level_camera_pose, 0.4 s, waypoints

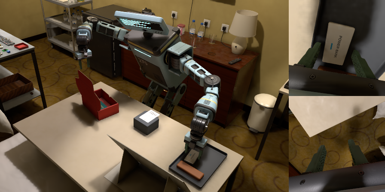R -421 926 1763, -1 100 0, -80 -1 -60, 50. L 295 1071 1037, -1 100 0, 83 1 -56, 69. Base. Camera 1109, 1 56 83, 100 -3 0
R395732691499600500420499440050 L574768509499600500583501444069 B500500500

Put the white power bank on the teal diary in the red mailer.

R395732691500600500421500439050 L574774509499600500583501444069
